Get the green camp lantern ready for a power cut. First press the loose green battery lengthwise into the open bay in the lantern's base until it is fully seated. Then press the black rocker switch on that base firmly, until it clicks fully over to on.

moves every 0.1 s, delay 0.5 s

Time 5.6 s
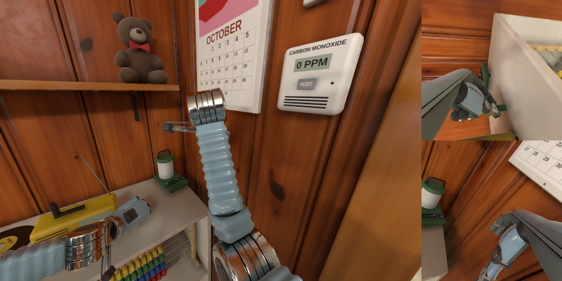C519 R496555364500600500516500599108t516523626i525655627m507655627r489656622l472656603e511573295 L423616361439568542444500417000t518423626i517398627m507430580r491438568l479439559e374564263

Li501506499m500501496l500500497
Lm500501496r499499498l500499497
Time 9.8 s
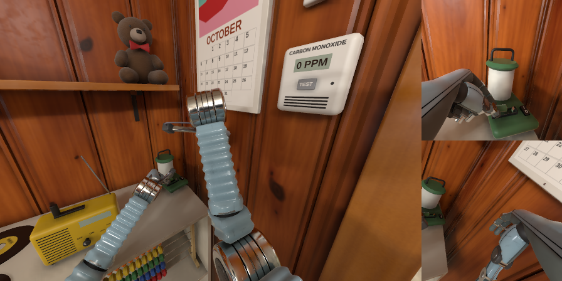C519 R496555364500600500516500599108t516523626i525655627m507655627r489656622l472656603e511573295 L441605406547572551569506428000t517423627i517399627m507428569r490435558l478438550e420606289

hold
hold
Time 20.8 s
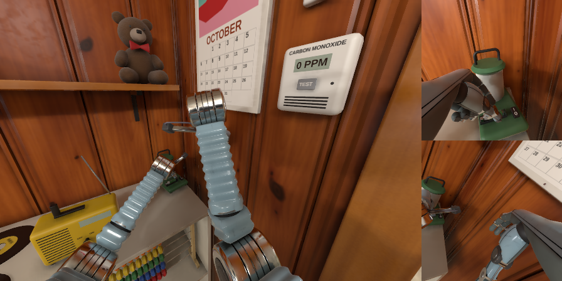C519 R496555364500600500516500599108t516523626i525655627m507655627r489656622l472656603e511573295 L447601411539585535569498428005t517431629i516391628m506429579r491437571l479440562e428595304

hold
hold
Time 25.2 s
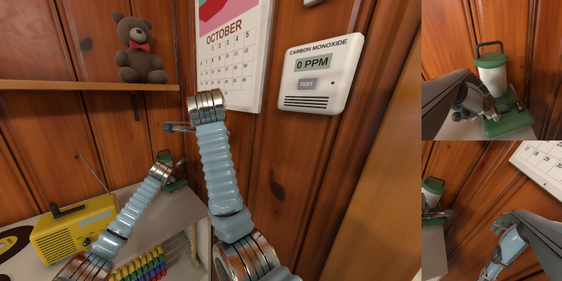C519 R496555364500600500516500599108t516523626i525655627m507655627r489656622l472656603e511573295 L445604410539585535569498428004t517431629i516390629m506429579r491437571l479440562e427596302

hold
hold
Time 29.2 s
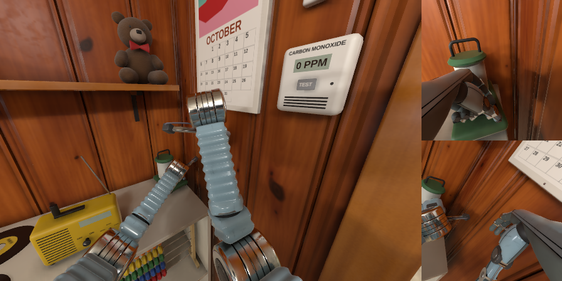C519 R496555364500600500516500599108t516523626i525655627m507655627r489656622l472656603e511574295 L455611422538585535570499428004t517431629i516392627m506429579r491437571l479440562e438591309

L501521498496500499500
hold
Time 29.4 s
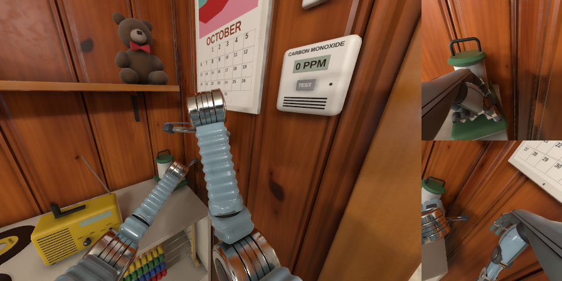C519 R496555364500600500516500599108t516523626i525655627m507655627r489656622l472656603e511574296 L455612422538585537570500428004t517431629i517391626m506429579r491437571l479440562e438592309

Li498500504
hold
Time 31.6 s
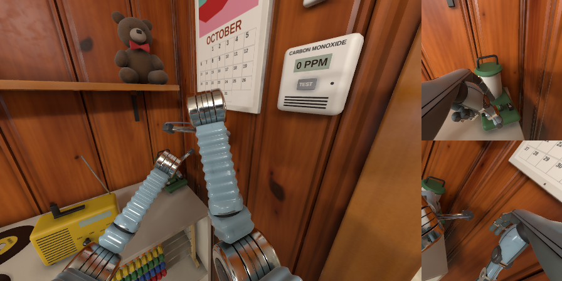C519 R496555364500600500516500599108t516523626i525655627m507655627r489656622l472656603e511573295 L454594403538585535569498428020t517442628i516381628m507429580r491437571l479440562e430595304

hold
hold
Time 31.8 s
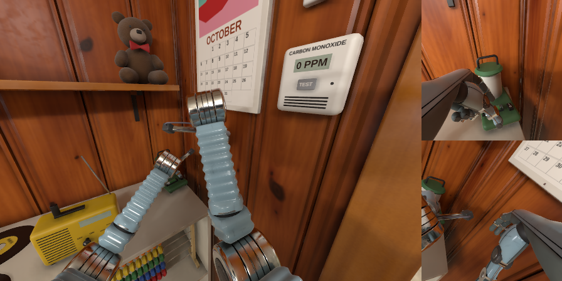C519 R496555364500600500516500599108t516523626i525655627m507655627r489656622l472656603e511573295 L454594403538586535569498428020t517442628i516381628m507429580r491437571l479440562e430595304

hold
hold
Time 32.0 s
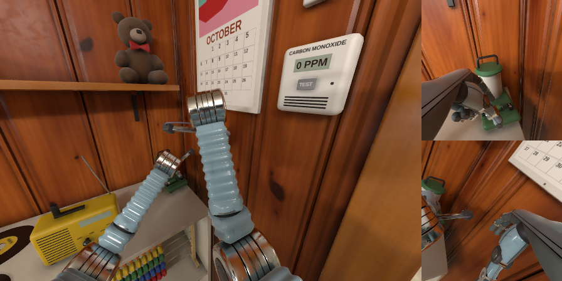C519 R496555364500600500516500599108t516523626i525655627m507655627r489656622l472656603e511573295 L454594403538586535569498428020t517442628i516381628m507429580r491437571l479440562e430595304

hold
hold
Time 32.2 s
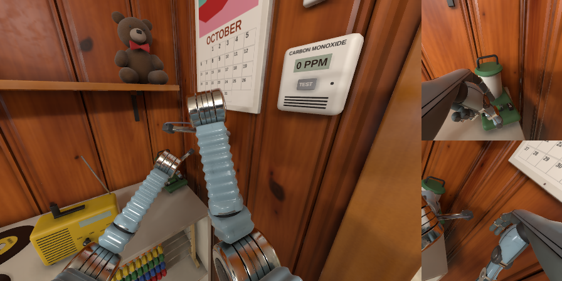C519 R496555364500600500516500599108t516523626i525655627m507655627r489656622l472656603e511573295 L454594403538586535569498428020t517442628i516381628m507429580r491437571l479440562e430595304

hold
hold
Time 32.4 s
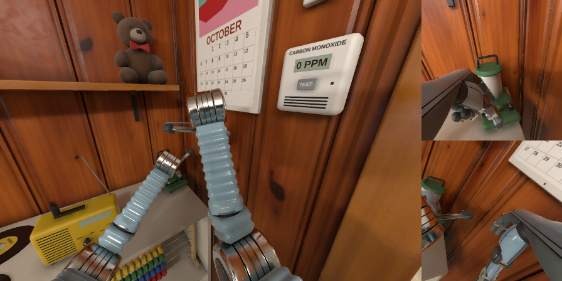C519 R496555364500600500516500599108t516523626i525655627m507655627r489656622l472656603e511573295 L454594403538586535569498428020t517442628i516381628m507429580r491437571l479440562e430595304

hold
hold
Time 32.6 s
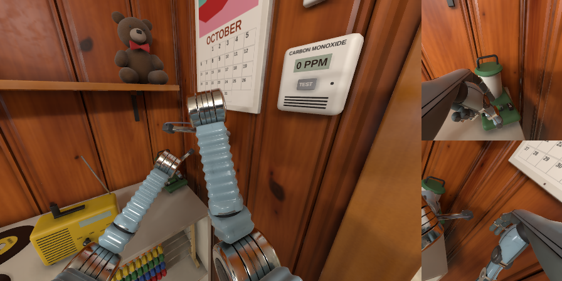C519 R496555364500600500516500599108t516523626i525655627m507655627r489656622l472656603e511573295 L454594403538586535569498428020t517442628i516381628m507429580r491437571l479440562e430595304

hold
hold
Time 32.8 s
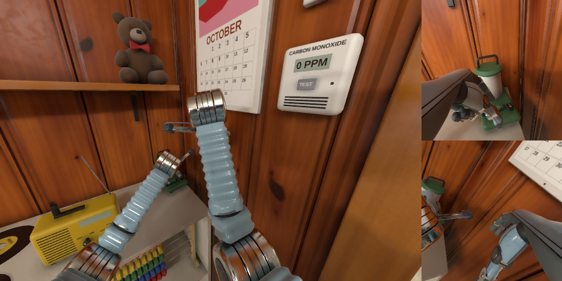C519 R496555364500600500516500599108t516523626i525655627m507655627r489656622l472656603e511573295 L454594403538586535569498428020t517442628i516381628m507429580r491437571l479440562e430595304

hold
hold
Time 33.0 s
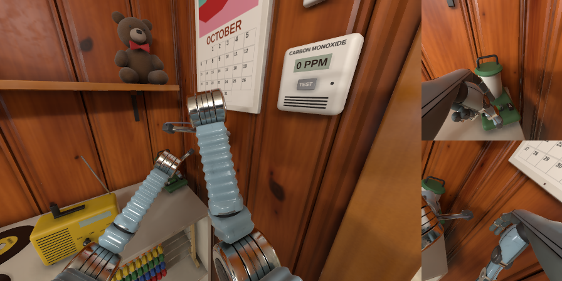C519 R496555364500600500516500599108t516523626i525655627m507655627r489656622l472656603e511573295 L454594403538586535569498428020t517442628i516381628m507429580r491437571l479440562e430595304

done
